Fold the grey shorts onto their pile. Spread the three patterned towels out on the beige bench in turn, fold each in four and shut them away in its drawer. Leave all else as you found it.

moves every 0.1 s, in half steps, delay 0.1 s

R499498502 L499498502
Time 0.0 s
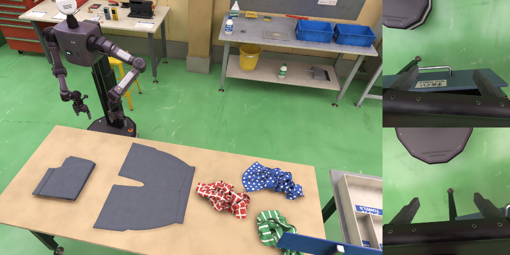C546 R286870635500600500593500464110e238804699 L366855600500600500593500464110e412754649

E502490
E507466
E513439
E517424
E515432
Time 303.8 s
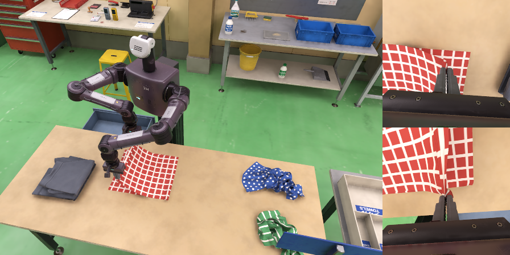C546 R412822527500600499402500520003e346725537 L398822457500600500402500519002e469729461

hold
hold
hold
hold
hold
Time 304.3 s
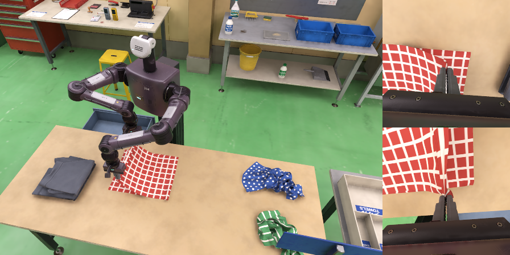C546 R412822527500600499402500520003e346725537 L399822457500600500402500519002e469729461

hold
R487520506498498494500 L492520505498498497500e472498508
R470542509497498488500 L481542507499498494500e446506520
R464550511498498485500 L474548507497498492500
R467548511498498485500 L476548508497498492500
R474546512498498485500 L481546507497498492500
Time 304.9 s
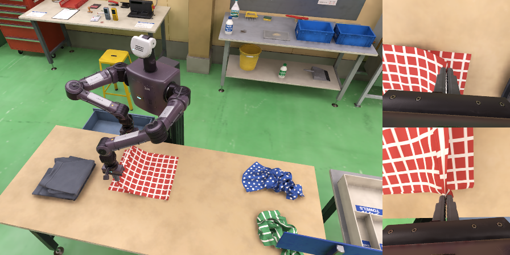C546 R407829528507600498402508518003e337730545 L395829457504600499402504518002e460731464

R479544508496496486500 L484544505497498495500
R480544506497498488500 L487544506498500497500
R480544506499500491500 L486544504498500497500
R482544504499500494500 L486544504498500497500
R484544505499500494500 L486542504498500497500
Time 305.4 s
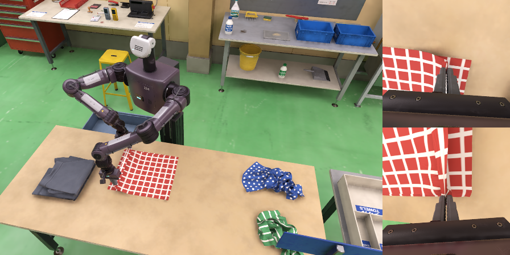C546 R400844530520598496403520516003e327739561 L389844459510599498402510517002e446741473

R486542504497500492500 L488542503498500497500
R488538503499500494500 L489538505498500497500
R494522501500500496500 L495522503
R501506502 L501504502499500498500
hold
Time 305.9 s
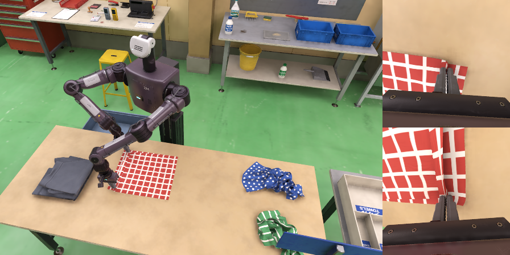C546 R396853531526597495405526516003e326743566 L386853460513599497402514517002e439748481

hold
hold
hold
L504498500
L507498500
hold
